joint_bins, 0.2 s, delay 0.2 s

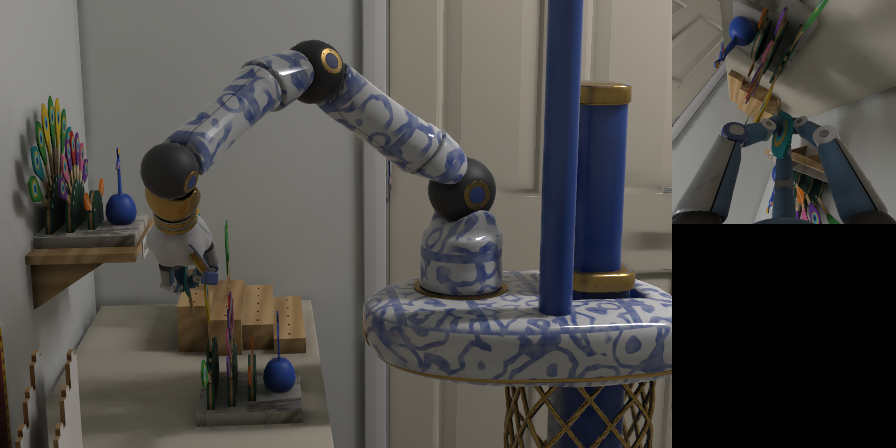R joints -17 48 32 76 -50 97 56, 512 167 1013, 0 -65 -76, 100 1 0, 0, tips 0 -9 146, 4 3 146, -6 3 145. Torso joints 553. Base. Camera 385 1615 1394, -7 -98 -20, -100 7 -1

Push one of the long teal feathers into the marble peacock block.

122 139 134 125 124 129 139 82 128 128 128 128 128 128 128 128 128 127 128 128 128
